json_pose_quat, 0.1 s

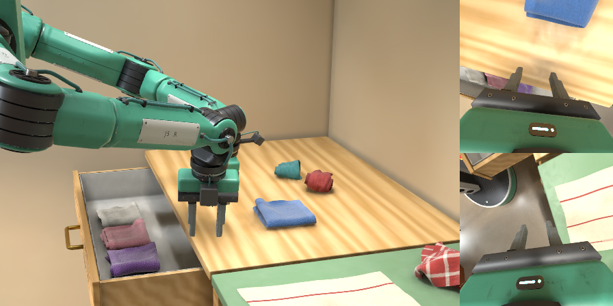R 470 -432 320, -2 17 -99, 98 -18 -5, 40. L 612 -14 228, 0 22 -98, 0 -98 -22, 58. Base. Camera 203 -1596 846, 25 92 -30, 97 -26 0
{"right": {"position": [0.470, -0.432, 0.320], "rotation": [0.070, -0.768, -0.635, -0.046], "gripper": 0.040}, "left": {"position": [0.612, -0.014, 0.228], "rotation": [0.110, -0.994, -0.001, 0.001], "gripper": 0.058}, "base": [0.000, 0.000, 0.000]}

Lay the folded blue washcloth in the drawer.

{"right": {"position": [0.470, -0.431, 0.321]}, "left": {"position": [0.611, -0.013, 0.228], "rotation": [0.111, -0.994, -0.001, 0.001]}, "base": [0.004, -0.002, 0.000]}
